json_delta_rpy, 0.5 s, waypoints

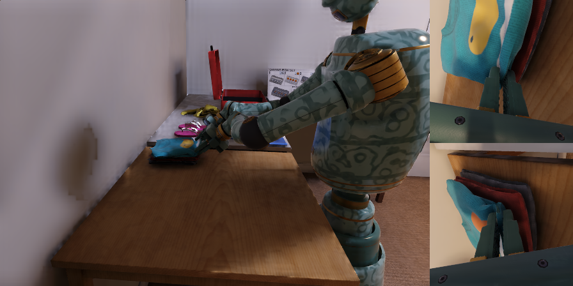R 634 -150 65, 69 31 -66, -63 -20 -75, 7. L 594 -28 63, 75 2 -66, -64 -20 -74, 7. Base. Camera 278 944 485, 23 -91 -35, -97 -25 2

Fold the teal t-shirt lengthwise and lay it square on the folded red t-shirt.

{"right": {"position": {"x": -2.4, "y": -0.5, "z": -0.4}, "rotation": {"roll": 0.0, "pitch": -0.1, "yaw": 0.0}, "grip": 0.27}, "left": {"position": {"x": -1.8, "y": -0.4, "z": -0.3}, "rotation": {"roll": 0.0, "pitch": 0.1, "yaw": 0.0}, "grip": 0.27}}
